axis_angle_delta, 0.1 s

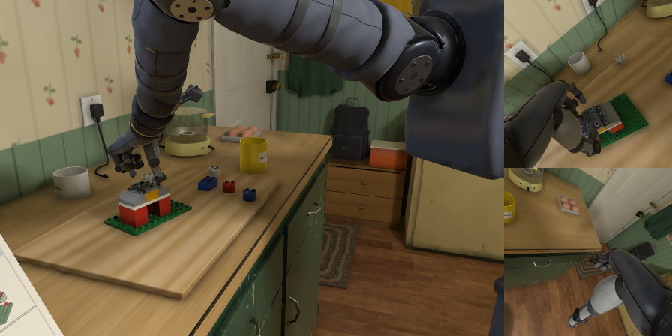R 464 -208 252, 0 0 -100, 100 0 0, 96, tips 15 -12 123, 21 106 124, 4 106 125, -13 107 122, -28 104 102. L 423 508 105, 11 -13 -99, -91 -42 -4, 34, tips 16 -14 111, 15 -83 115, 6 -45 64, -10 -42 57, -22 -42 51. Base. Camera -374 703 390, 83 -46 -31, -49 -87 0

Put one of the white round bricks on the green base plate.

right position: 0.0 -0.1 0.0
left position: 0.7 -0.9 1.6; rotation: -0.67 0.64 -0.37 0.1; gripper: 4.5; thumb: 0.1 0.9 1.2; index: 0.1 -0.3 0.9; middle: 0.0 0.2 0.8; ring: 0.0 0.2 0.7; little: 0.0 0.1 0.4
base: 0.0 0.0 0.0
